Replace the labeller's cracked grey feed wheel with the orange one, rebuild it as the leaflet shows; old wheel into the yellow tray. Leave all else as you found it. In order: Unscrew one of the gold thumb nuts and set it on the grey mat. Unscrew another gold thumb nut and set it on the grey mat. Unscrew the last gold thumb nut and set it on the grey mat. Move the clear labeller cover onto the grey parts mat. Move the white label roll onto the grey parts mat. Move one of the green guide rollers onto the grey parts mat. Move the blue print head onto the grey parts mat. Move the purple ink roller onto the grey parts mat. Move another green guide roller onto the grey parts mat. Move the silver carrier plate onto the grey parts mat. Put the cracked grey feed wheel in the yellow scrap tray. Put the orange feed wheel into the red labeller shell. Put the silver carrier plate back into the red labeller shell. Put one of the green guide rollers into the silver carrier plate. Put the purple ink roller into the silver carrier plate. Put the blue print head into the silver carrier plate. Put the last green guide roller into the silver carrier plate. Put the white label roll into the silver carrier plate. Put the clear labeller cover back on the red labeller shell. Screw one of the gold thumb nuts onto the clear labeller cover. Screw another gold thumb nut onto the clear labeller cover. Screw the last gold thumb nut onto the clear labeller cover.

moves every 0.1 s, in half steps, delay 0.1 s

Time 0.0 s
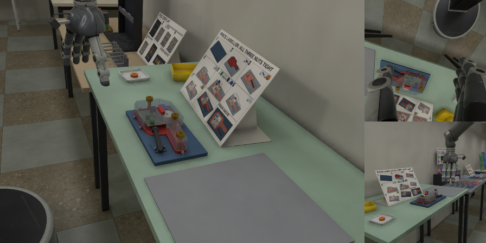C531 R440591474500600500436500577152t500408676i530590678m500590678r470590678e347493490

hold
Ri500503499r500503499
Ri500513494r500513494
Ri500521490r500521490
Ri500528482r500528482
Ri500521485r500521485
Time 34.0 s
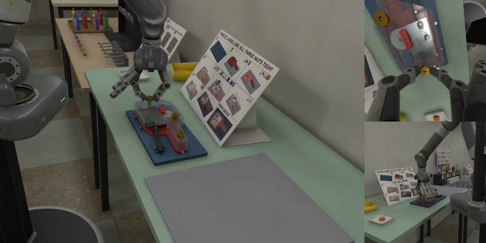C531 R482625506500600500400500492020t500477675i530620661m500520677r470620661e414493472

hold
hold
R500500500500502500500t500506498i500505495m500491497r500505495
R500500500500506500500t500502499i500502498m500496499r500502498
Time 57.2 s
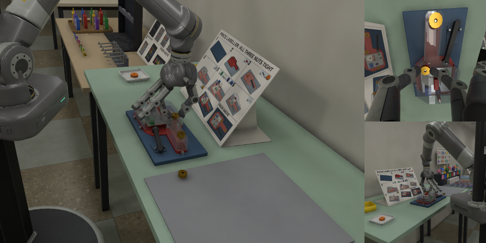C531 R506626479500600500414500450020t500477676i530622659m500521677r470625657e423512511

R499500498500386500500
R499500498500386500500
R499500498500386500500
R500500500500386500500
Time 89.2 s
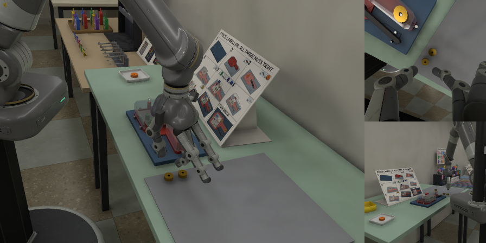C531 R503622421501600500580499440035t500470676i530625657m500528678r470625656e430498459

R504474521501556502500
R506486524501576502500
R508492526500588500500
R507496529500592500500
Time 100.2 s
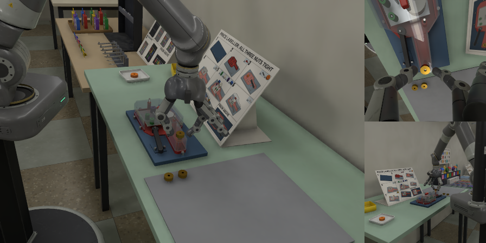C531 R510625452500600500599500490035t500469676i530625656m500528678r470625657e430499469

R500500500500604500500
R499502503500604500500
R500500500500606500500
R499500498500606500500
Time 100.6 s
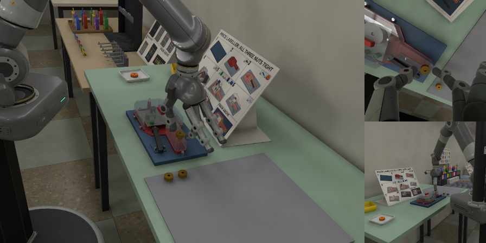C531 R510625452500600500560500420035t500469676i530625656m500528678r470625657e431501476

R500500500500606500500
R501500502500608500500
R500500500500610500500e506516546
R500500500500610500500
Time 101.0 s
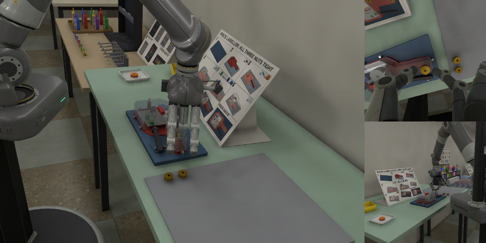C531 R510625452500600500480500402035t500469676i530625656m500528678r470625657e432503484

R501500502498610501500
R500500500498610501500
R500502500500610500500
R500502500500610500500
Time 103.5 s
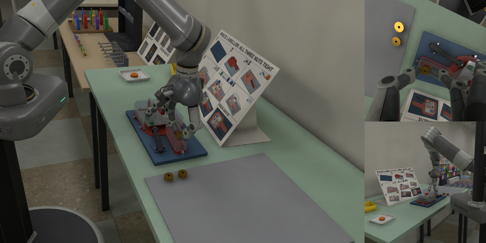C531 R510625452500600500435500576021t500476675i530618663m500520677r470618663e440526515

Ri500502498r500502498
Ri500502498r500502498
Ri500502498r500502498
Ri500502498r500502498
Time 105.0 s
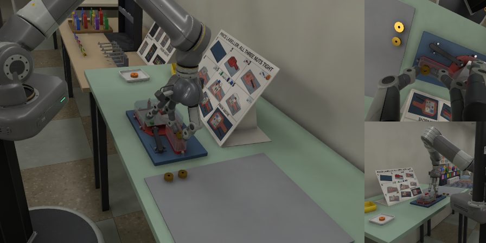C531 R510625452500600500435500576021t500477676i530616665m500520678r470616665e440526515

Ri500507494r500507494
R500500500500492500500
R499500498500450500500
R499500498502406499500
R499500498502388499500
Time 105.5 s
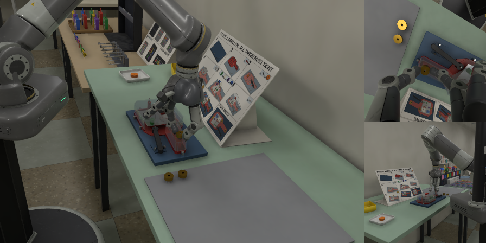C531 R510626452500600500417500556021t500477676i530620662m500520677r470619662e438520509

R499500498500386500500
R500500500500386500500
R500500500500386500500
R500500500500386500500
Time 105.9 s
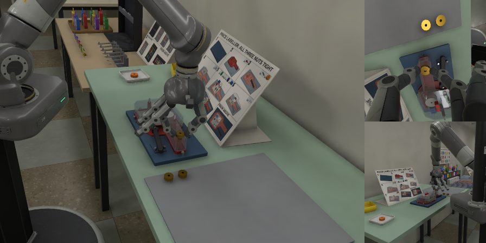C531 R510626452500600500405500470020t500477676i530620661m500520677r470620662e435509495

R500500500500384500500
R500500500500386500500
R500500500500386500500
R500500500500388500500
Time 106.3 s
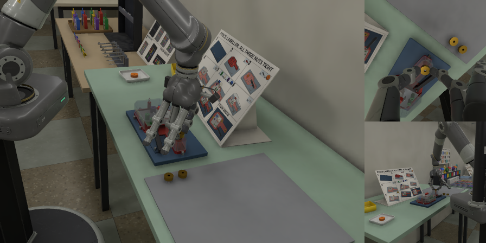C531 R510625452500600500464500407020t500477676i530620661m500520677r470620662e433503484

R500500500502390499500
R500500500502392499500
R500500500500392500500
R500500500500394500500
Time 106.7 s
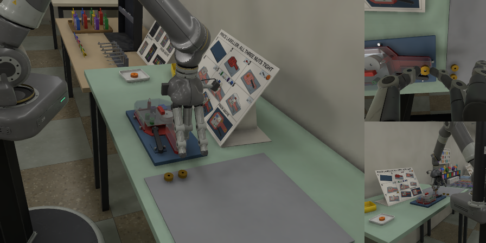C531 R510625452500600500547500412020t500477676i530620661m500520678r470620662e431501475

R500500500500396500500
R500500500500396500500
R500500500500396500500
R500500500500396500500
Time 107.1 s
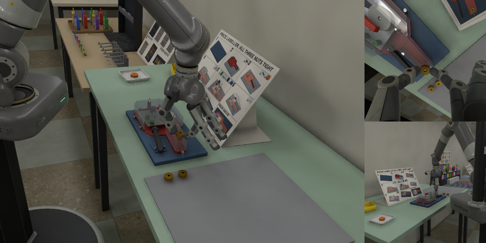C531 R510625452500600500597500475020t500477676i530620661m500520677r470620662e430499469

R500500500500396500500e500498486
R500500500500396500500
R500500500500396500500
R499500498500398500500
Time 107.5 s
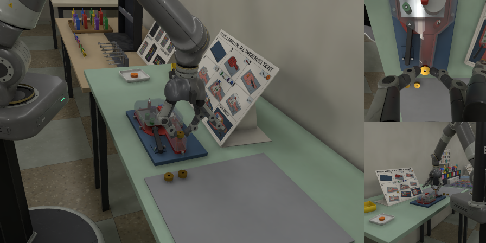C531 R510625452500600500584500554020t500477676i530620661m500520678r470620662e430499464

R499502498500400500500
R500502500500400500500
R500500500500400500500
R500500500500400500500
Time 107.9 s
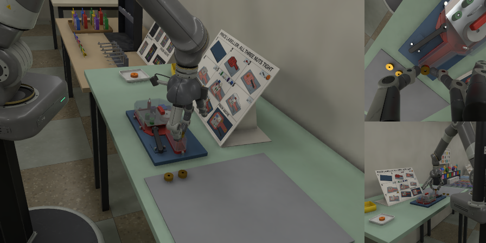C531 R510625452500600500521500598020t500477676i530620661m500521678r470620662e430498460

R500502500500400500500
R499502498500402500500
R499500498500402500500
R500500500500400500500
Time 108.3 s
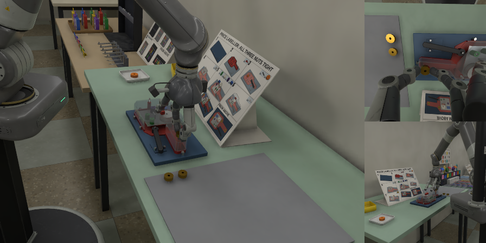C531 R510625452500600500447500585020t500477676i530620661m500520678r470620662e429498455

R500502500500404500500e501502490
R500502500500436500500
R500500500500476500500
hold
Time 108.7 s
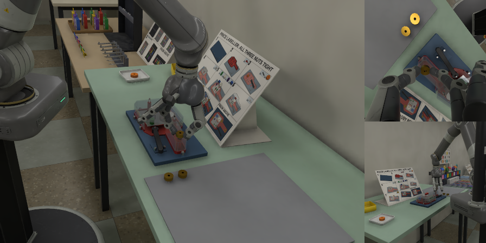C531 R510625452500600500409500541020t500477676i530620661m500520678r470620662e429498454

hold
R500502500500504500500t500504499i500504496m500493498r500504496
Rt500501500i500501499m500499500r500501499
R500500500500506500500t500499500i500501500m500501500r500501500
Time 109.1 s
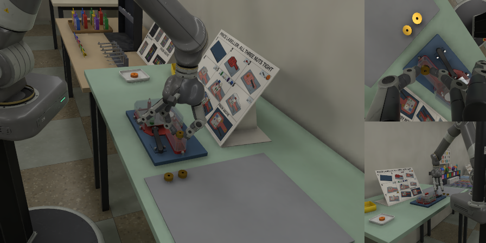C531 R510625452500600500409500542021t500477676i530620661m500521678r470619662e429498454

R500500500500512500500t500497500i500501500m500503500
R500502500500524500500t500496500m500503500r500501499
R500500500500540500500t500495500i500501499m500505500r500502499
R500498500500566500500i500502498r500503497
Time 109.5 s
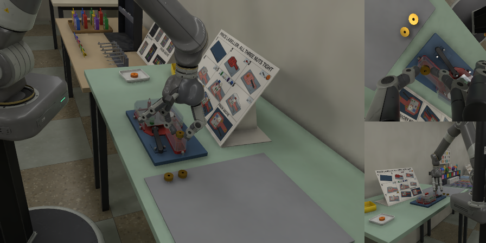C531 R510626452500600500416500555027t500474676i530620661m500524678r470620661e429498455

R500496500500590500500t500497500i500504496r500504497
R500496500500600500500m500502500r500503497
R500498500500602500500
R500498500500604500500i500503497r500505496
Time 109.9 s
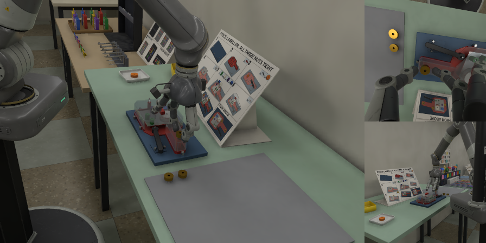C531 R510625452500600500471500596034t500470676i530619662m500527678r470620661e429498458

R500500500500602500500
R500500500500602500500i500503497
R499500498501602502500i500503497e504502524
R500500500501602502500
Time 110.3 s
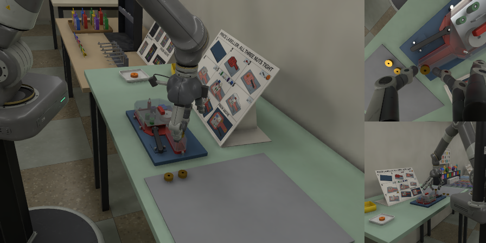C531 R510625452500600500549500587034t500470676i530617664m500528678r470624657e430498462

R500500500498602501500i500505496
R500500500498602501500
R500500500500602500500
R500500500500602500500i500505496
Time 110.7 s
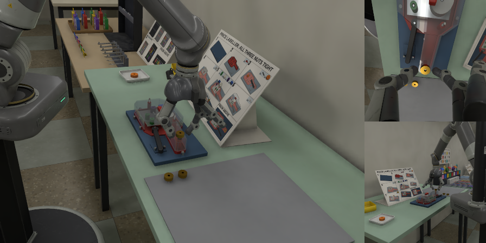C531 R510625452500600500597500526034t500470676i530619662m500528678r470625657e430499467

R500500500500602500500i500505496
R500500500499602498500
R500500500500604500500
R500500500500604500500i500502498e504506531
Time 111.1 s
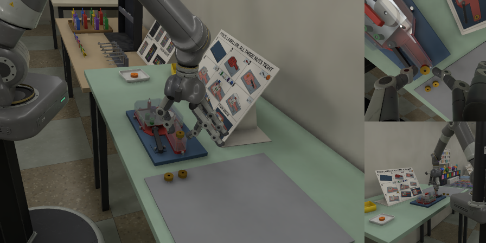C531 R510625452500600500585500448034t500470676i530623658m500528678r470625657e431500472

R500500500500606500500
R498500501500608500500
R500500500500606500500
R500500500500606500500
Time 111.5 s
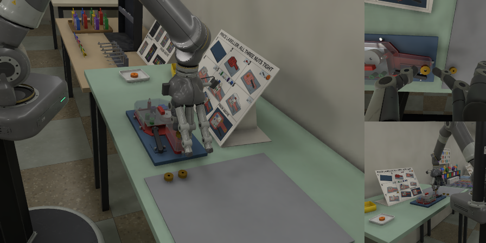C531 R510625452500600500518500402035t500470676i530623659m500528678r470625657e432502479

R500500500500608500500e505514544
R500500500500610500500
R501500502498610501500
R500500500498612501500
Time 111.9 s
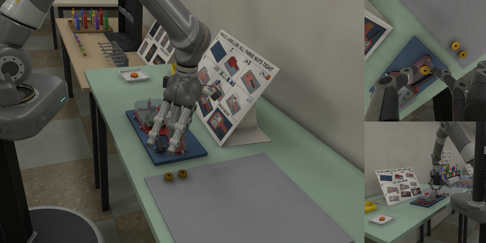C531 R510625452500600500438500422035t500470676i530623659m500528678r470625657e433505489

R500500500500612500500
R500502500500612500500
R500502500500612500500
R500502500500612500500
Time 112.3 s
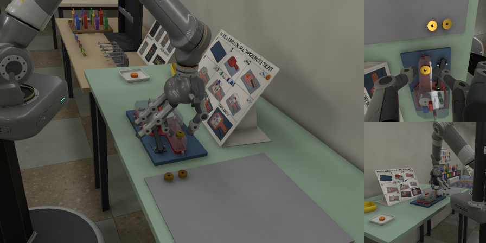C531 R510625452500600500400500499035t500470676i530623659m500528678r470625657e436513501

R500500500500592500500
R500500500500548500500
hold
hold
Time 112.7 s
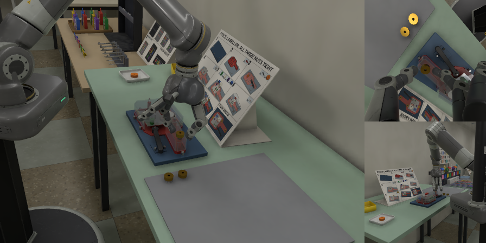C531 R510625452501600500414500551035t500470676i530623659m500528678r470625657e437518508

hold
R499502498t500505500i500502498m500495500
R499504498
Rt500505500
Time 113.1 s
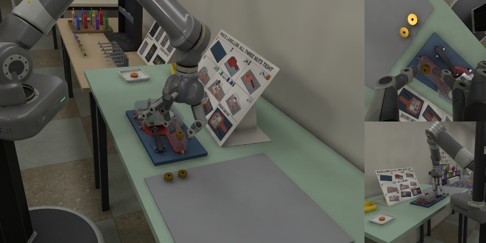C531 R510625452500600500414500551031t500472676i530623659m500526678r470625657e438518508

R500502500498500501500t500505500m500495500
Rt500505500m500495500
Rt500501500m500498500
Rt500504499i500501499m500494498r500497502
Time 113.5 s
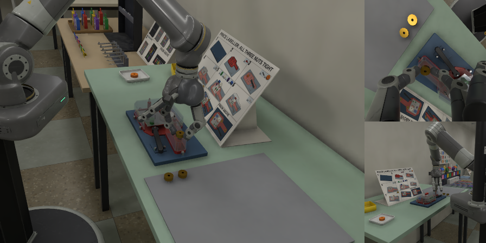C531 R510626452500600500414500551022t500476676i530622659m500522678r470625657e438519509

Rt500507497i500497502m500489496r500493506
Rt500508497i500493506m500487495r500493506
Rt500509497i500492506m500487496r500492506
Ri500494505r500492506
Ri500495504m500487496r500492506
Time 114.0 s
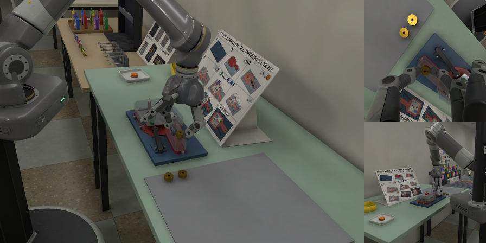C531 R510626452500600500414500551020t500477676i530613667m500520678r470616664e438519509

Ri500502498r500506496
Ri500502498r500506496
Ri500502498r500505496
Ri500503498r500502498
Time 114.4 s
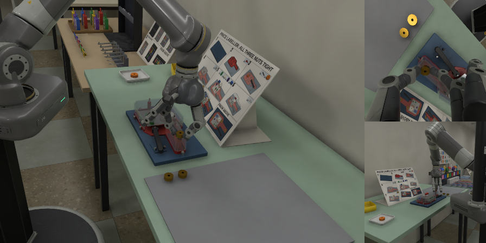C531 R510626452500600500414500551020t500477676i530609670m500520678r470618663e438519509

Ri500503498r500502498
Ri500502498r500504497
Ri500502498r500505496
hold
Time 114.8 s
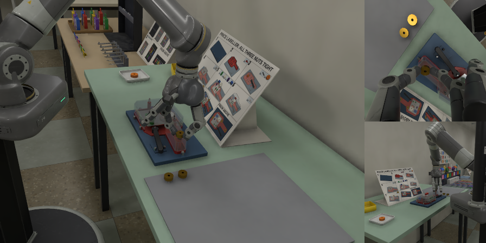C531 R510626452500600500414500551020t500477676i530608670m500520678r470621660e438519509

hold
hold
Ri500508495r500503497
hold
Rr500502498
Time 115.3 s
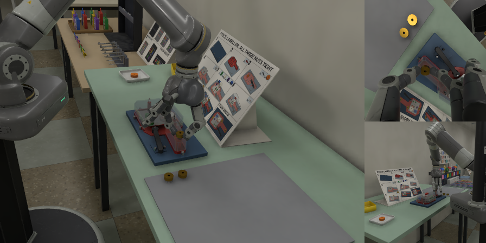C531 R510626452500600500414500551020t500477676i530609670m500520678r470624657e438519509

Ri500507495r500502498
Ri500507495
Ri500507494
Ri500507494
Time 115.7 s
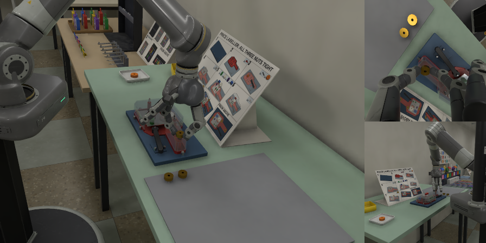C531 R510626452500600500414500551020t500477676i530615665m500520678r470624657e438519509

Ri500507494
Ri500507494
Ri500507494
Ri500507494
hold
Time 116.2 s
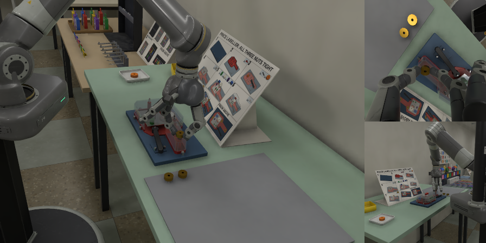C531 R510626452500600500414500551020t500477676i530619662m500520678r470624657e438519509

Ri500507494
hold
hold
hold
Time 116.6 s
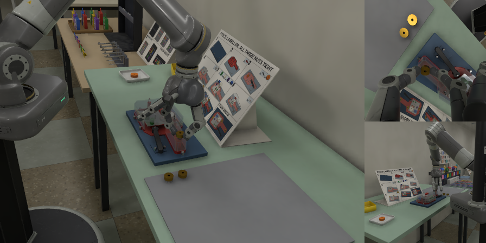C531 R510626452500600500414500551020t500477676i530626656m500520678r470624657e438519509

R499498498500452500500
R499498498500404500500
R499498498500392500500
R500498500500392500500
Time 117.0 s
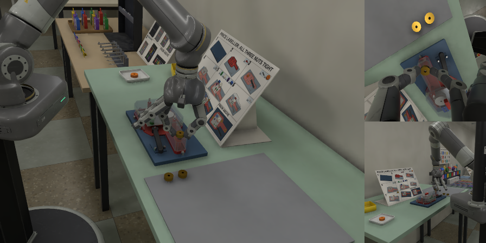C531 R509626451500600500400500496020t500477676i530626656m500520678r470624657e436512500

R500498500500390500500
R499498498500392500500
R499498498500392500500
R500498500501392502500
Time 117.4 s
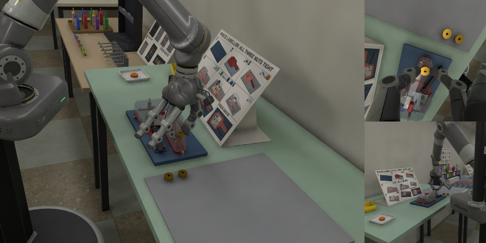C531 R510626451500600499438499421020t500477676i530626656m500520678r470624657e433505488

R500498500501392502500
R500500500502392499500
R499500498502392499500
R499498498500392500500
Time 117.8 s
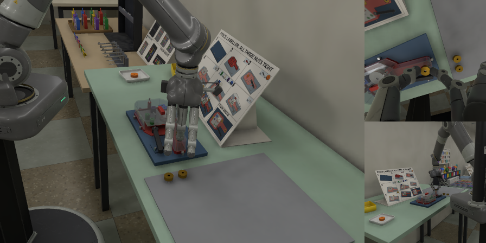C531 R510626451500600500518500402020t500477676i530626656m500520678r470624657e432501478

R500498500500394500500
R500500500501396502500
R500500500501396502500
R500500500502398499500
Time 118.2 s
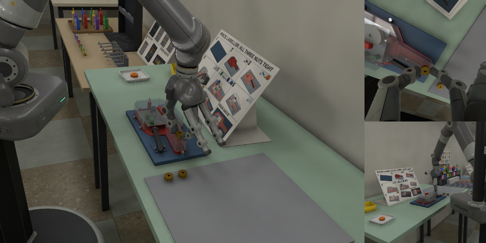C531 R510626452500600500585500447020t500477676i530626656m500520678r470624657e431500471

R500500500502398499500
R500500500500396500500e499498484
R500500500500398500500
R500500500500398500500
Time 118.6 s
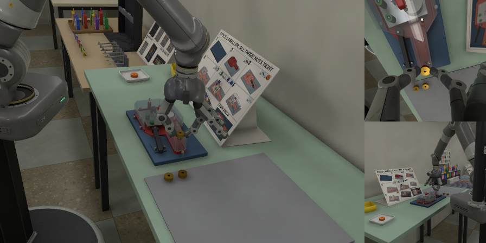C531 R510625452500600500597500524020t500477676i530626656m500520678r470624657e430499466

R500500500501396502500
R500500500500396500500
R500500500500396500500
R499500498500398500500
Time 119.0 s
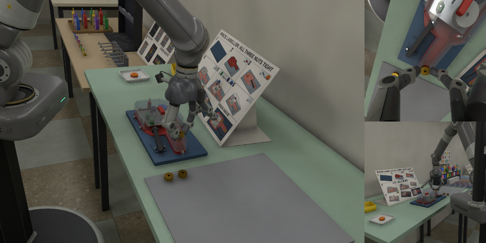C531 R510625452500600500549500587020t500477676i530626656m500520678r470624657e430498461

R500500500500398500500
R500500500500400500500
R500500500500402500500
R500500500500402500500
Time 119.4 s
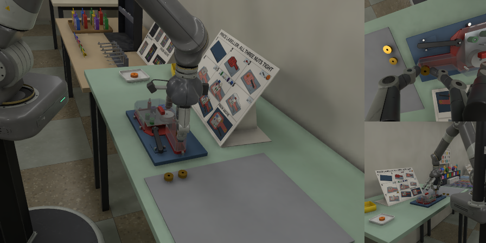C531 R510625452500600500472500596020t500477676i530626656m500520678r470624657e430498457

R499500498500402500500e501502490
R499500498500402500500
R500500500500404500500
R499496498500436500500
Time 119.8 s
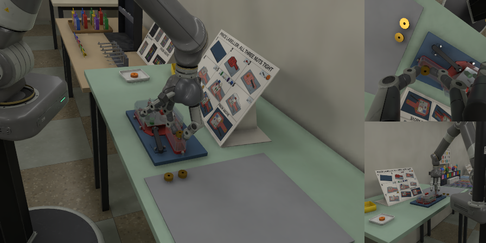C531 R509625452500600500413500550020t500477676i530626656m500520678r470624657e429498454

R500492500500476500500
R500490500
R500490500
R500492500
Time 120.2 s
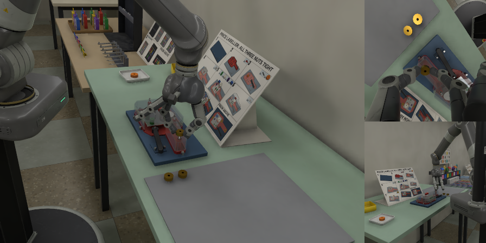C531 R509624451500600500409500540020t500477676i530626656m500520678r470624657e428498453

hold
hold
hold
hold
R500488500500502500500
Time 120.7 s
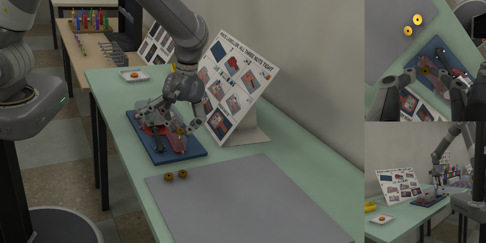C531 R509623452500600500409500541020t500477676i530626656m500520678r470624657e428498453

R498476497500506500500
R490478478500512500500
R483486459500518500500
R476494442500526500500
